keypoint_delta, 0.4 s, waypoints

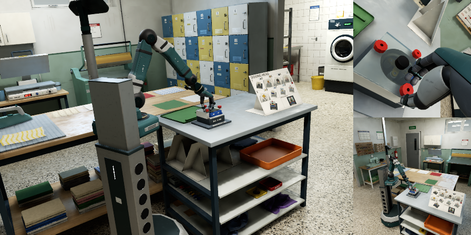R 156 509 1799, 0 100 0, 90 0 44, 27, tips 9 23 125, 23 64 125, 6 65 125. Base. Camera 624, -2 29 96, 100 8 0

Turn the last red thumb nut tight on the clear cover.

R483500501506501503493500498t508507499i500501500m500501500 B500500501
